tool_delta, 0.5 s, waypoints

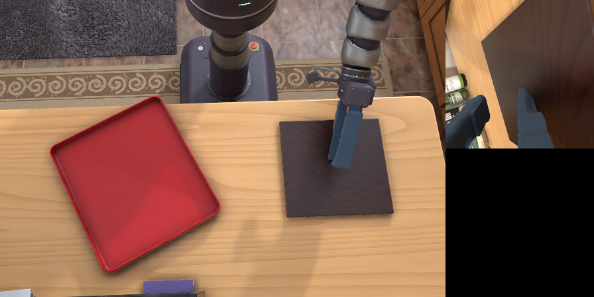R 269 951 291, -12 61 -79, 8 80 60, 46. Camera 986, 0 95 31, 100 0 0

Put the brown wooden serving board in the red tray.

R498515496500499500500
